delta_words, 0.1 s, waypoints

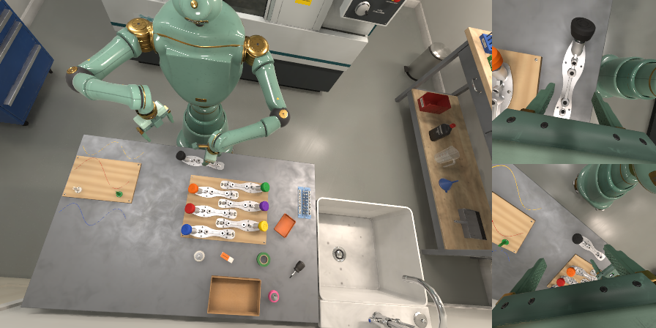R -229 881 457, 12 99 -1, 68 -7 73, 110. L -43 1075 425, -29 96 5, 14 -1 99, 71. Base. Camera 1151, 13 93 34, 99 -14 0

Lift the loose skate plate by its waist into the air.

R near 1 tipaway 0 L down 20 near 10 tipnear 1 tipright 8 close 13 B500500500
